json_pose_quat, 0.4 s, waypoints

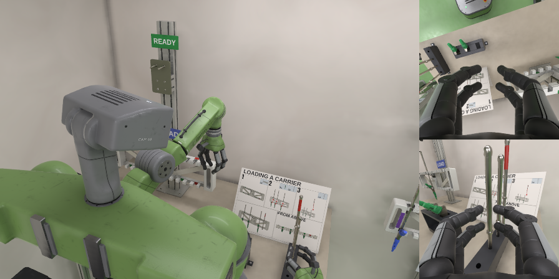R 570 -355 174, 86 51 0, 51 -86 0, 16, tips 18 -17 145, 18 15 145, -18 17 145, -18 -16 145. L 646 23 412, 0 1 -100, 31 95 0, 27, tips 18 22 147, 18 -21 147, -18 -21 147, -18 21 147. Base. Camera -293 -333 1056, 83 33 -46, 38 -93 2
{"right": {"position": [0.570, -0.355, 0.174], "rotation": [0.185, -0.682, -0.187, -0.682], "gripper": 0.016, "thumb": [0.018, -0.017, 0.145], "index": [0.018, 0.015, 0.145], "middle": [-0.018, 0.017, 0.145], "ring": [-0.018, -0.016, 0.145]}, "left": {"position": [0.646, 0.023, 0.412], "rotation": [0.001, -0.157, -0.988, -0.003], "gripper": 0.027, "thumb": [0.018, 0.022, 0.147], "index": [0.018, -0.021, 0.147], "middle": [-0.018, -0.021, 0.147], "ring": [-0.018, 0.021, 0.147]}, "base": [0.000, 0.000, 0.000]}

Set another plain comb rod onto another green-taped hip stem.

{"right": {"position": [0.575, -0.353, 0.174], "gripper": 0.023, "thumb": [0.018, -0.019, 0.147], "index": [0.018, 0.019, 0.147], "middle": [-0.018, 0.020, 0.147], "ring": [-0.018, -0.019, 0.147]}, "left": {"rotation": [0.000, -0.162, -0.987, 0.000], "gripper": 0.026, "index": [0.018, -0.022, 0.147], "middle": [-0.018, -0.022, 0.146]}, "base": [0.000, -0.001, 0.000]}
